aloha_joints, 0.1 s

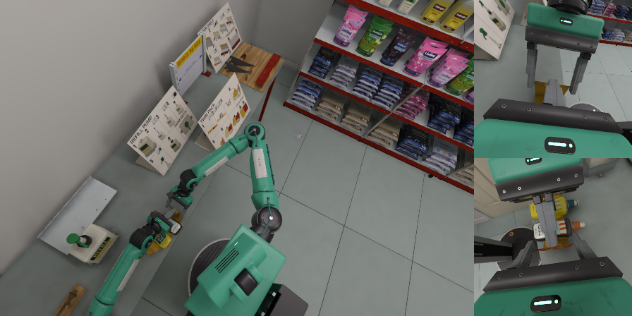R joints 95 51 -106 125 -78 41 -27, 456 -76 950, -2 64 -77, 100 2 0, 79. L joints 61 36 -74 121 -100 43 -12, 456 -67 960, 2 -84 -54, -100 -2 0, 0. Torso joints 612. Base. Camera 145 34 2143, 18 -41 -90, -80 -59 10
[1.072, 0.620, -1.298, 2.109, -1.754, 0.752, -0.213, 0.00, 1.651, 0.893, -1.845, 2.179, -1.355, 0.723, -0.463, 0.72, 0.612, 0.000, 0.000, 0.000]

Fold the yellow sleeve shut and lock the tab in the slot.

[1.191, 0.639, -1.432, 2.109, -1.723, 0.650, -0.185, 0.01, 1.651, 0.893, -1.844, 2.178, -1.350, 0.725, -0.467, 0.69, 0.612, 0.000, 0.000, 0.000]
